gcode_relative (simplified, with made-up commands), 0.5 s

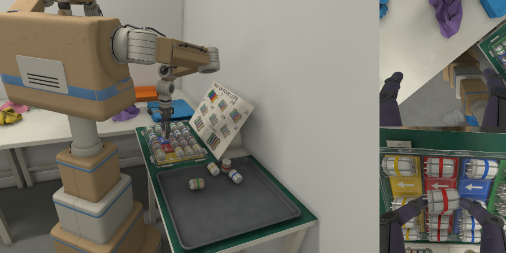R 271 -240 85, 0 0 -100, 77 63 0, 47, tips 0 -32 146, 0 32 146. L 413 231 373, 0 0 -100, 0 -100 0, 126, tips 0 75 146, 0 -74 147. Base. Camera -631 -662 634, 85 28 -45, 34 -94 5

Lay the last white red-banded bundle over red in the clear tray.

T1 G91 G1 X0.9 Y0.3 Z-1.6 A0.0 B0.0 C0.0 S32.7
T2 G91 G1 X-0.3 Y-0.5 Z0.2
